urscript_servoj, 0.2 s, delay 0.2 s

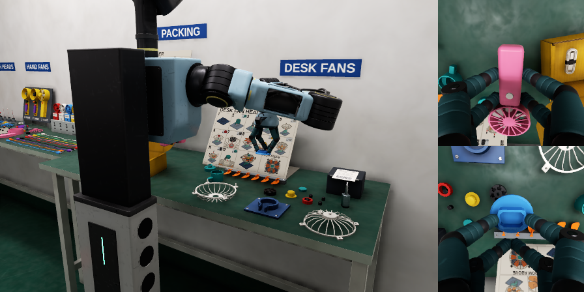R joints 56 65 -56 124 80 -99 -36, 394 -248 167, 0 0 -100, 0 100 0, 31, tips 19 -22 131, 19 24 131, -19 6 130, -19 -6 130. L joints 65 51 -70 136 79 -102 -8, 324 139 167, 0 0 -100, 0 100 0, 22, tips 19 19 131, 19 -20 131, -19 -21 131, -19 18 131. Torso joints 719. Base. Camera -685 -650 455, 85 47 -24, 49 -87 0
servoj([0.9772, 1.1389, -0.9804, 2.1705, 1.3959, -1.7344, -0.6287]) # right
rq_move(185) # right
set_thumb([0.019, -0.022, 0.131]) # right
set_index([0.019, 0.024, 0.131]) # right
set_middle([-0.019, 0.006, 0.130]) # right
set_ring([-0.019, -0.006, 0.130]) # right
servoj([1.1281, 0.8847, -1.2138, 2.3774, 1.3808, -1.7733, -0.1449]) # left
rq_move(204) # left
set_thumb([0.019, 0.019, 0.131]) # left
set_index([0.019, -0.020, 0.131]) # left
set_middle([-0.019, -0.021, 0.131]) # left
set_ring([-0.019, 0.018, 0.131]) # left
set_torso([0.719])
set_base([0.000, 0.000, 0.0000])

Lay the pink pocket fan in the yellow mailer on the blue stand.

servoj([0.9769, 1.1392, -0.9803, 2.1690, 1.3961, -1.7334, -0.6304]) # right
rq_move(219) # right
set_thumb([0.019, -0.018, 0.130]) # right
set_index([0.019, 0.015, 0.128]) # right
set_middle([-0.019, 0.000, 0.127]) # right
set_ring([-0.019, 0.000, 0.127]) # right
servoj([1.1289, 0.8830, -1.2140, 2.3763, 1.3803, -1.7741, -0.1445]) # left
rq_move(238) # left
set_thumb([0.019, 0.007, 0.127]) # left
set_index([0.019, -0.001, 0.124]) # left
set_middle([-0.019, -0.002, 0.124]) # left
set_ring([-0.019, 0.001, 0.124]) # left
set_base([-0.051, 0.112, 0.0656])
